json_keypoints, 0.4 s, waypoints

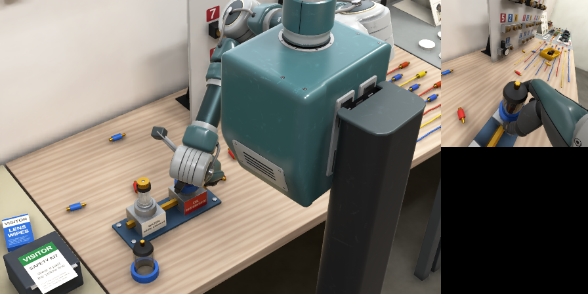R 403 -77 79, 44 5 -90, 11 -99 0, 52, tips 15 12 125, 24 79 126, 6 79 126, -10 40 65, -21 39 58. Base. Camera -480 708 1136, 55 -55 -63, -71 -71 1
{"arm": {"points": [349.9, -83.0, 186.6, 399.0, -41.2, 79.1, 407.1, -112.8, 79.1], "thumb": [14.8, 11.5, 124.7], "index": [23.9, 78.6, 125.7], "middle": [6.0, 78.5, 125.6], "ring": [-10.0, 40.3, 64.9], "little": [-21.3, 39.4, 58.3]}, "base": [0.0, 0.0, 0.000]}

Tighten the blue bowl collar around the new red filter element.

{"arm": {"points": [361.3, -42.3, 185.6, 421.3, -52.0, 78.4, 388.6, -97.3, 78.7], "thumb": [18.4, 48.9, 114.6], "index": [22.3, 60.3, 121.5], "middle": [6.0, 58.6, 119.3], "ring": [-10.0, 40.2, 60.5], "little": [-20.3, 40.4, 55.1]}, "base": [0.0, -0.1, 0.000]}
